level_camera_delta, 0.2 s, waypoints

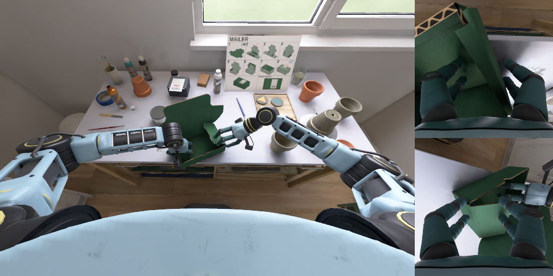R 69 550 306, -67 74 -6, -71 -66 -22, 52, tips 18 -36 131, 19 32 131, -19 36 131, -19 -36 131. L -129 622 292, -3 98 19, -100 -3 -1, 65, tips 18 40 131, 19 -41 131, -19 -41 131, -19 44 131. Base. Head 1 60. Camera 1394, 0 86 51, 100 0 0

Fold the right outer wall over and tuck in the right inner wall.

R490505508528522495513t500498501i500511501m500501500r500499500 L500507499500503503483t500500500i500511500m500500500r500482499 B500500500 E499500
